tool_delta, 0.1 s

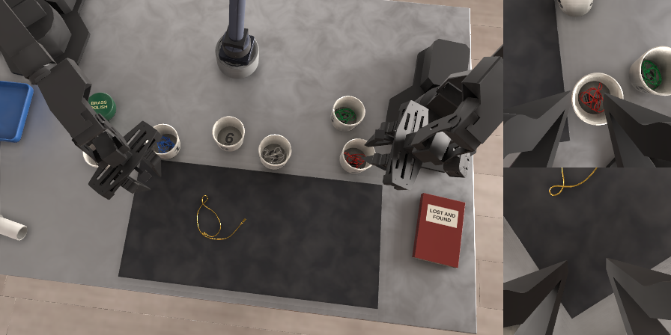R -210 754 165, 23 96 -17, -59 -1 -80, 31. L 221 709 206, -37 92 13, 29 -1 96, 26. Camera 831, -1 97 24, 100 1 0

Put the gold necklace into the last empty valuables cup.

R541489522500497498500 L493477489505501488501
